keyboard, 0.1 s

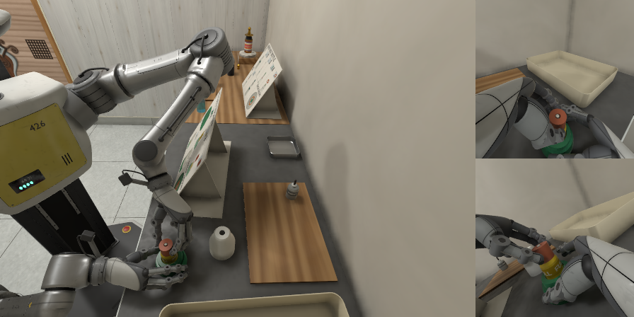R -167 635 305, 65 39 66, 75 -14 -65, 94, tips 13 18 138, 26 126 129, 7 130 132, -15 105 132. L -157 575 300, -20 83 -53, -94 0 35, 31, tips 15 -26 134, 26 -74 136, 7 -73 135, -11 -46 60. Camera 668, 3 67 75, 100 -4 0

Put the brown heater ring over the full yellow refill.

R> x15 L> r5 i1 q1 z11 thumb -1 4 0 index 0 -4 0 middle 0 -3 0 ring 0 0 2
